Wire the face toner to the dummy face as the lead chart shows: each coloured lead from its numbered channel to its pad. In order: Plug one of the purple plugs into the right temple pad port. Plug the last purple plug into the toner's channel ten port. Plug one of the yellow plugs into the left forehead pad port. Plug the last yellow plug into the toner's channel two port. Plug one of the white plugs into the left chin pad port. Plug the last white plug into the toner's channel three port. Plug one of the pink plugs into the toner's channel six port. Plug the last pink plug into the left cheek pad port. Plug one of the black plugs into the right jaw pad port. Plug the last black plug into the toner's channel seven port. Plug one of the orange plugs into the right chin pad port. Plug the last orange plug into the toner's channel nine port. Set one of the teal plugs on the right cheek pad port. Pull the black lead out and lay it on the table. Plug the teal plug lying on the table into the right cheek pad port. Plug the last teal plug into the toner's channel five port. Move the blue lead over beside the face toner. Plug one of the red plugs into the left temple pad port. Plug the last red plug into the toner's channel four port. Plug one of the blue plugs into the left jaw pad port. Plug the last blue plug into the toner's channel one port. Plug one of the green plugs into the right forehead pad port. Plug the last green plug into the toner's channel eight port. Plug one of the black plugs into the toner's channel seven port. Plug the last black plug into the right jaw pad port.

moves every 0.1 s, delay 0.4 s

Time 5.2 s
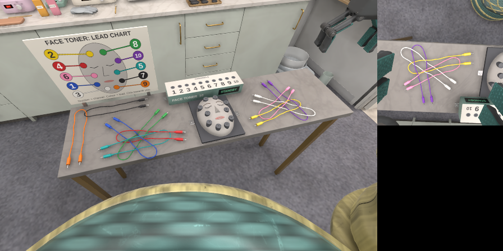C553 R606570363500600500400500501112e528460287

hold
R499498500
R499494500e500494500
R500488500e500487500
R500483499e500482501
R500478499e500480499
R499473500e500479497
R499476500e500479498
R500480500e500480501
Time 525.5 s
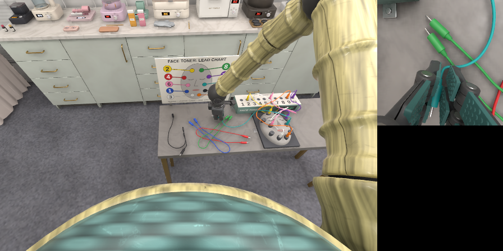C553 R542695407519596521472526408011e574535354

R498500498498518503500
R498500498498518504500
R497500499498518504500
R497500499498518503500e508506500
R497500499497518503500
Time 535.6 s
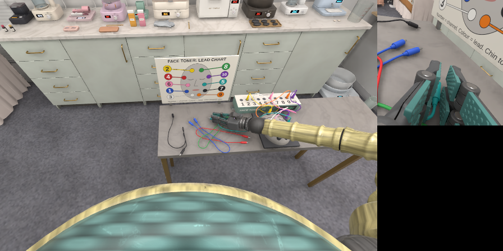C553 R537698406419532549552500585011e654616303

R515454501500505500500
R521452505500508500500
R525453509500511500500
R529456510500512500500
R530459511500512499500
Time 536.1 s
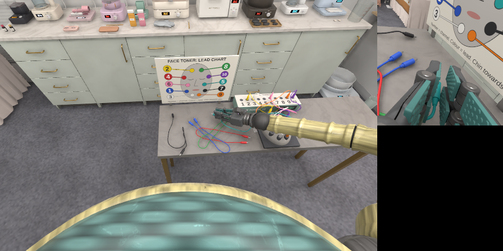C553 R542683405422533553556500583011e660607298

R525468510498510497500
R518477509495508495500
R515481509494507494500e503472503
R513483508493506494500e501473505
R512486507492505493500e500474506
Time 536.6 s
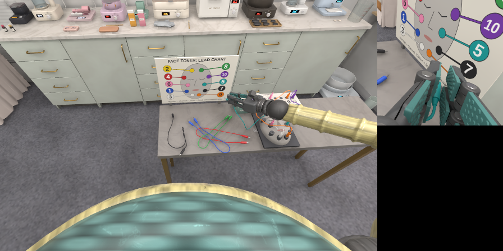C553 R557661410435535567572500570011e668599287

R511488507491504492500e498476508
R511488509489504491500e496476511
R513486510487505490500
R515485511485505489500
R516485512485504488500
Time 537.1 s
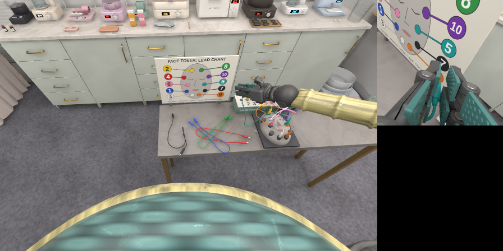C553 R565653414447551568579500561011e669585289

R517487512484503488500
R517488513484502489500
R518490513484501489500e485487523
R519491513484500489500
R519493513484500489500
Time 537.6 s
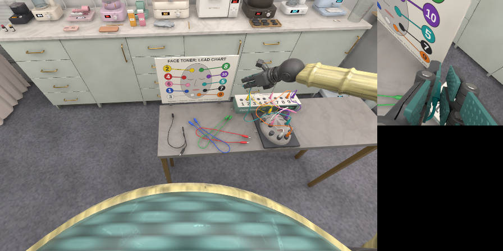C553 R574645420464576554583500555011e665571297

R520494514485500488500
R520495514485500488500
R521497514484500488500
R521501513484500488500
R522504514485501488500
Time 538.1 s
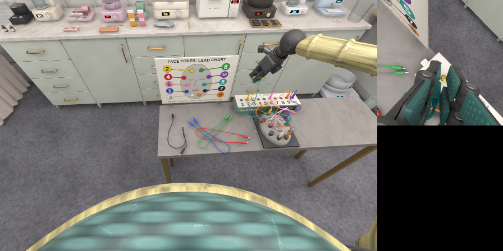C553 R584641426479593531584501555011e658566306

R522508513485501488500
R521511512484500488500
R521517512485500488500
R521525512485500488500
R518532510487500490500
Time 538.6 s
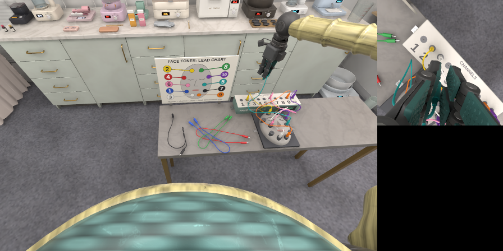C553 R596641433498600502584501554011e645560322

R513537508492500493500
R509535504496500495500
R504528501
R500517500
R499507499
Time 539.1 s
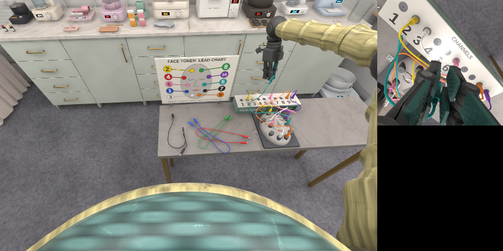C553 R607655438515595474584501554011e624568340

hold
R500500500
R500500500
R500502500
R500506499
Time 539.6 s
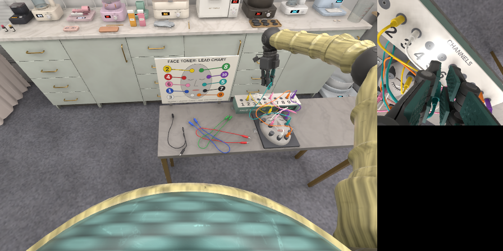C553 R608664439518595473584500554011e621572343

R501513499
R501524499
R500530499
R499524500
R499515500
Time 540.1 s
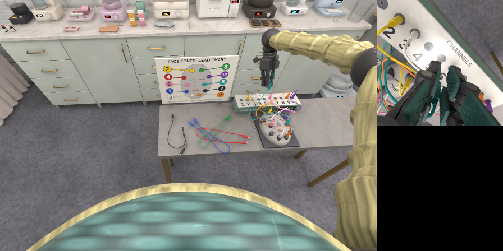C553 R609667439518595473584500554011e621574343

R499509500
R499509499
R499509499
R500507500
hold
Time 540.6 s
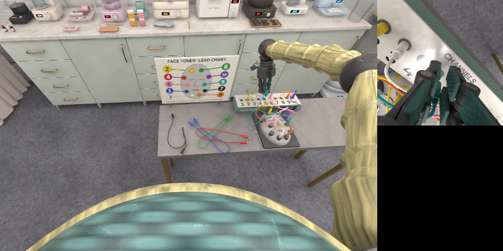C553 R609678439518595473584500554011e618580344

R500502500
hold
hold
R500506500
R500509500
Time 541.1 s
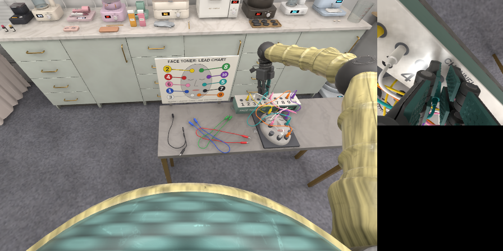C553 R609680439518594472584500554011e618582345

R499510501
R499511501
hold
hold
R501503500
R501500499
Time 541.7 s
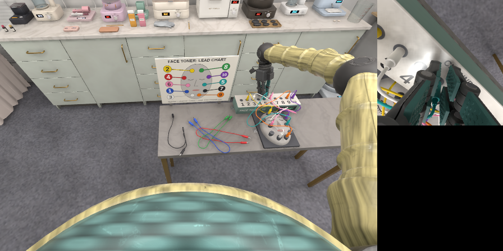C553 R609682439518594472584500554011e617583346

R501499499
hold
hold
R500501500
R500503500
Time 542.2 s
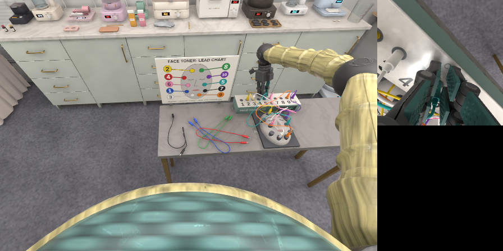C553 R609683439518594472584500554011e617583345

R500504500
R501504500500500500510
R501504499500500500509
hold
hold
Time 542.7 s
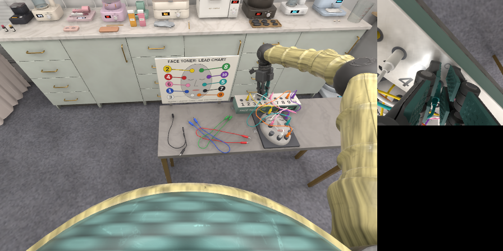C553 R609683439518594473584500554011e617583345

R499499500
R498486502
R496471505500500500524
R493458504501500501500
R489453501502500502500
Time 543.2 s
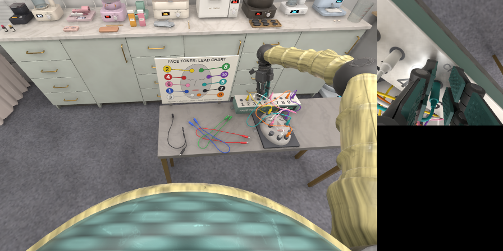C553 R609684439518595473584500554020e617584345

R486451497505500503500
R482452494507500504500e525474484
R477455490509500506500
R471460487511501508500
R464466484512501509500
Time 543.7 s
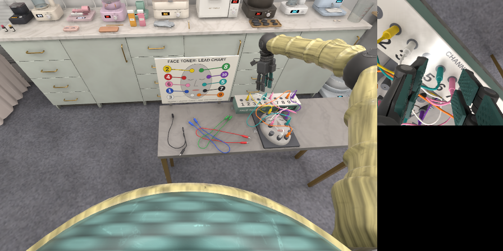C553 R605665440516596475584500554044e622571342

R459473481513501510500
R456483480514501511500
R454492478514501511500
R453500478514500510500
R453506477514500510500
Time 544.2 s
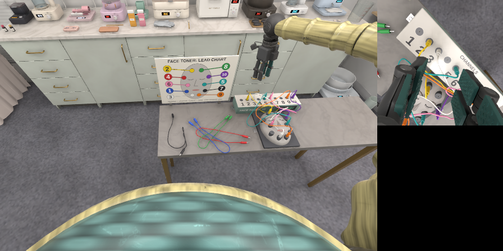C553 R592645435506600493584499554044e635561331

R454512477514501511500e516512485
R455517478515501511500e514518488
R457521478515500511500
R458523479515500510500
R459527479515501510500
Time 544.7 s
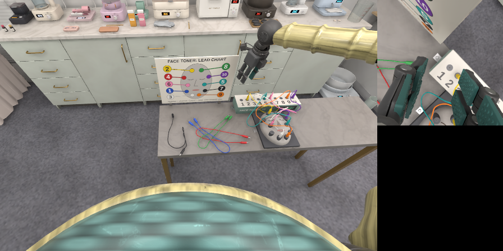C553 R567641424489597520585499553044e646559320

R459529479515500510500e504533498
R462530480515500510500
R466530482514500510500
R467531483513500510500e497544500
R468533483513501509500e492540504
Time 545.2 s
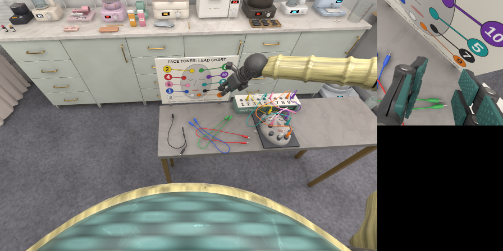C553 R544653413473584547586499551044e651569317

R467536484512500507500e488542506
R468539486510500506500e486550504
R472539489507500504500e485548503
R477536492504500503500e484541503
R484529498e487530502
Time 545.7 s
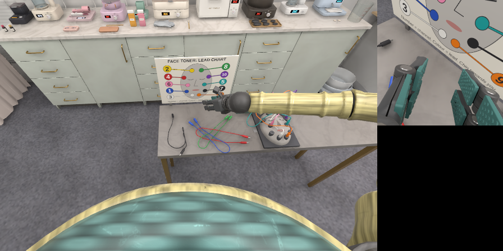C553 R526669404462565566586500550044e649590317

R491523503
R495514503
hold
R500501500
hold
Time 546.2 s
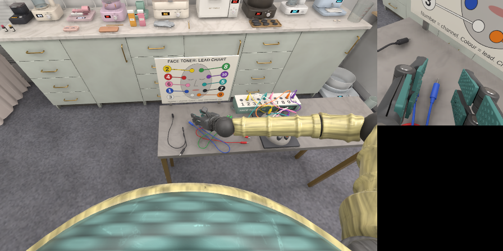C553 R512687399458555572586500550044e642611320

R500500500500500500482
R499505503500502500500
R498512508500503500500
R497515509500503500500
R498512507500503500500
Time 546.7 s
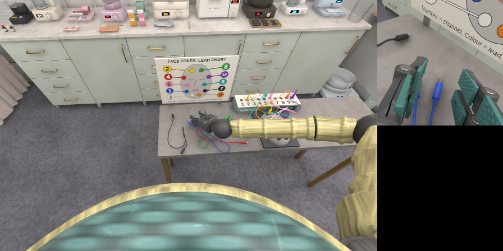C553 R511691401457554572586500551044e640614321

R499507503
R500503501
hold
hold
R499500500500500500485
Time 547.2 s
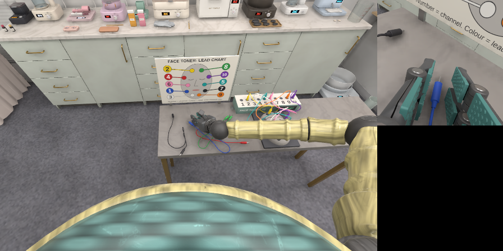C553 R511697404461554574589500546026e636619322

hold
hold
hold
hold
R500503499
